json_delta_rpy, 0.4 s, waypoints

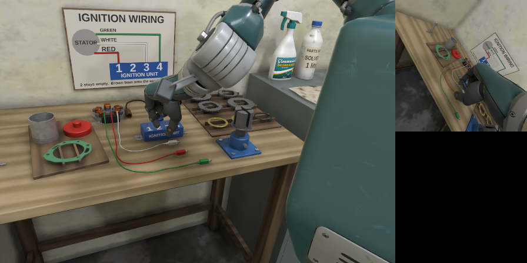R 427 -56 158, 17 -15 -97, 98 5 17, 10, tips 15 29 125, 15 64 125, 6 44 74, -10 40 66, -22 39 59. Base. Camera 59 288 427, 55 -69 -48, -75 -65 8

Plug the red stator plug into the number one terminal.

{"arm": {"position": {"x": 67.0, "y": -87.3, "z": -57.7}, "rotation": {"roll": -22.2, "pitch": -0.4, "yaw": -18.8}, "grip": 0.11, "thumb": {"thumb_x": -0.1, "thumb_y": 0.6, "thumb_z": -0.5}, "index": {"index_x": -0.6, "index_y": 0.7, "index_z": 0.1}, "middle": {"middle_x": -0.1, "middle_y": -0.3, "middle_z": -0.3}, "ring": {"ring_x": 0.0, "ring_y": 0.0, "ring_z": -0.2}, "little": {"little_x": 0.2, "little_y": 0.0, "little_z": 0.1}}, "base": {"forward": -0.2, "left": 0.1, "turn_left": 0.0}}
